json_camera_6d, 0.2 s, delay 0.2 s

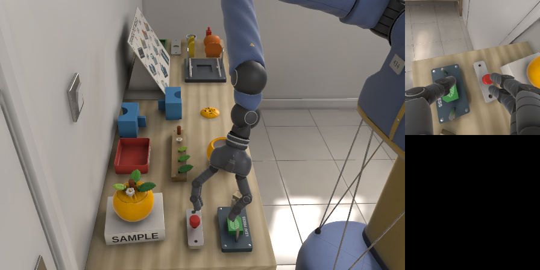R 37 197 1020, -28 94 17, -94 -31 12, 72, tips 0 -48 176, 15 47 178, -15 47 178. Camera 858, 3 -80 -60
{"arm": {"position": [0.037, 0.197, 1.020], "rotation": [-0.166, 0.121, -0.979, -0.944, -0.306, 0.122], "gripper": 0.072, "thumb": [0.000, -0.048, 0.176], "index": [0.015, 0.047, 0.178], "middle": [-0.015, 0.047, 0.178]}}

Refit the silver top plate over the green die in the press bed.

{"arm": {"position": [-0.005, 0.196, 1.016], "rotation": [-0.171, -0.225, -0.959, -0.819, -0.509, 0.266], "gripper": 0.073, "thumb": [0.000, -0.048, 0.176], "index": [0.015, 0.048, 0.178], "middle": [-0.015, 0.047, 0.178]}}
